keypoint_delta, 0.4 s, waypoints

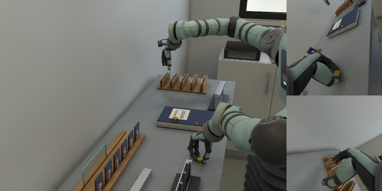R 109 417 1488, 0 100 0, -23 0 97, 55, tips 12 5 105, 18 73 106, 3 73 106. L 180 559 925, 0 100 0, 62 0 -78, 15, tips 13 -23 105, 18 -50 105, 4 -50 106. Base. Camera 571, 0 35 94, 100 -1 0

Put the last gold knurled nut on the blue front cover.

R500499500499501504501501495t500500500i500500500m500500500 L500493500490499512509499489t501489497i499506498m500503498 B500500500
